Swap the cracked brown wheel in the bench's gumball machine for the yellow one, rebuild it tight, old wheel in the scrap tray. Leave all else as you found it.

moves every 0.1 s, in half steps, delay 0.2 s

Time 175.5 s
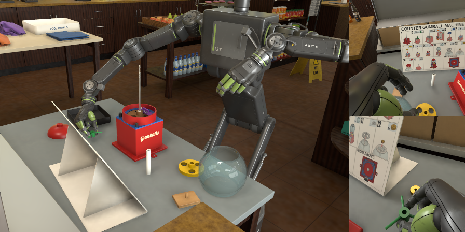C525 R421672556548580464440500420006t515533624i515562625m507545563r490543556l478542551e457597641 L549596511460586530560500580031t515476624i523431625m506430625r490460566l479461559e660557503

R500514500t500505499i500496499
Rm500500501r500499501l501499501
R503502500t499507498i501494498
Rt498508498i501493498l500500501
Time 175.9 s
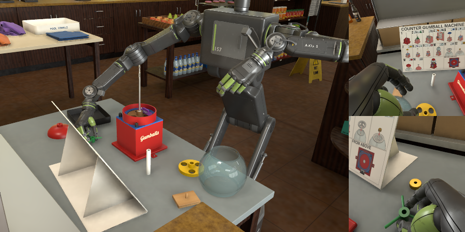C525 R421677556548580463440500420006t516532624i515562625m507545563r490543556l478542551e459602637 L549596511460586530560500580031t515476624i523431625m506430625r490460566l479461559e660557503

Rt498509497i501492497r500501499l500501500
Rt499504499i500496499r500500499
R503498500t500499500i500501500l500499500
Rt500497500i500503500l500499500
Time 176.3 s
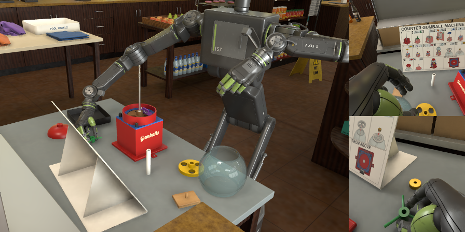C525 R421677556548580463440500420006t517532624i515562625m507545564r490543557l478542552e459602637 L549596511460586530560500580031t515476624i523431625m506430625r490460566l479461559e660557503

R503498500t500495500i500504500
Rt500488500i500510500m500500502r500499502l501500502
Rt499487500i500512500r500499506l500500502
Rt498489500i500511500m500498507l501499505
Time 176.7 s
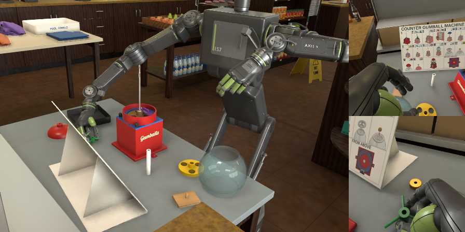C525 R421677556548580464440500420010t517530624i515565625m507545564r490542557l478541552e459602637 L549596511460586530560500580031t515476624i523431625m506430625r490460566l479461559e660557503

Rt498493499m500499508
Rt498499500i500501501m500499507r500499505l501498505
R493480508t499511500i500490500l500499504
R482456519i500489500
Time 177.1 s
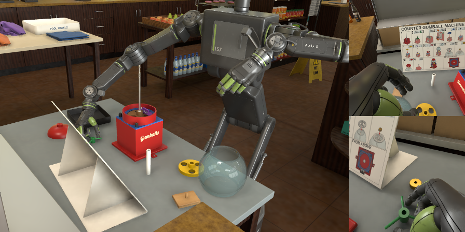C525 R421677556548580464440500420028t516517624i515577625m507543572r490541563l479540556e459602637 L549596511460586530560500580031t515476624i523431625m506430625r490460566l479461559e660557503

R490434520500502500500t500511500i500488500
R519422516501504502500t500502499i500496499l501500500
R541416512501506502500t501507498i501492498m500500498r500500498l501501498
R557406510501508502500t500499500i500498500m500500501r500501500l500500499
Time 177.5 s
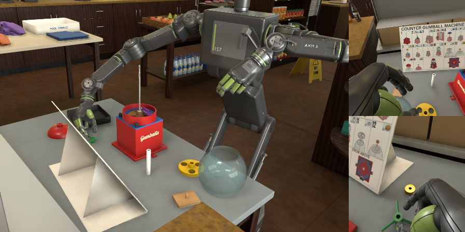C525 R419667559547580464439500421011t515529624i515566626m507543574r490540566l478539560e457597643 L549596511460586530560500580031t515476624i523431625m506430625r490460566l479461559e660557503

R569398506501508502500t500504499i500495499m500500499r500501499l500500499
R574398505501506502500t500506499i501492498m500500497r500500497l500500498
R574404502503506500500t500499500i500501500m499500501r500500501l500500501
R577412502503506500500t499498502i499504502
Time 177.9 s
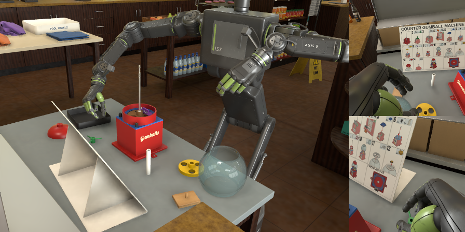C525 R429650561543583463435500424007t515531623i516562625m507543573r490540566l479539559e454579660 L549596511460586530560500580031t515476624i523431625m506430625r490460566l479461559e660557503

R582420503503506500500t500498501i499503501m500500502r500500502
R595430507503506500500t500498501i499502501m500500501
R606438508503508500500
R611456505504508502500t500499500
